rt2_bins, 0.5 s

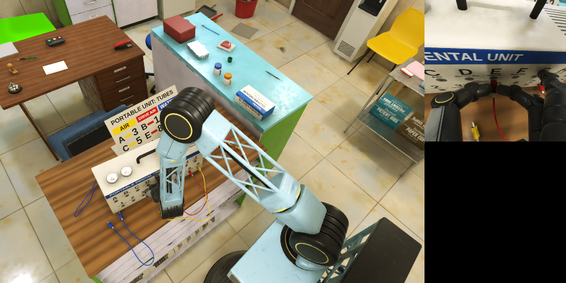R 672 116 120, 68 -31 -67, -32 -94 11, 7, tips 0 -19 158, 30 95 176, 0 12 160, -30 95 176. Base. Camera 146 449 1303, 36 -47 -80, -70 -71 9

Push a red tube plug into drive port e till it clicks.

0 127 128 128 128 128 128 234 128 127 128 128 129 128 128 131 128 128 128 128 128 128 128
